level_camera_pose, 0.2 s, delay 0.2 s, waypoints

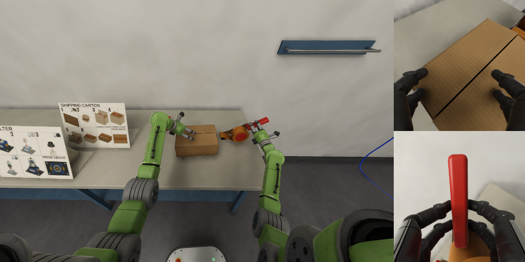R 359 547 623, -8 0 100, 51 86 4, 15, tips 18 -15 145, 18 16 146, -18 16 146, -18 -14 145. L -67 577 595, 42 76 49, 76 0 -65, 100, tips 18 58 147, 18 -58 146, -18 -66 146, -18 66 145. Base. Head -3 44. Camera 711, 0 70 72, 100 0 0
R590637406492500600551586504015t500500500i500500500m500500500r500500500 L483644399542576549576500435100t500500500i500500500m500500500r500500500 B500500500 E500500

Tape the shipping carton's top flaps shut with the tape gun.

R590637406492500600550586504000t500532481i500455469m500455468r500542471 L483646399542577549576500435100m500518503r500482503 E499501
